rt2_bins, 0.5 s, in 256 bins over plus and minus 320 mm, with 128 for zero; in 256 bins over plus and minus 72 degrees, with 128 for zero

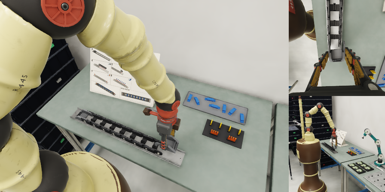R 389 -184 106, 1 -1 -100, 100 5 0, 57. Base. Camera 37 -313 824, 56 35 -75, 45 -89 -8

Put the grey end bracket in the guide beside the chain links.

0 125 127 120 128 128 123 168 128 128 128
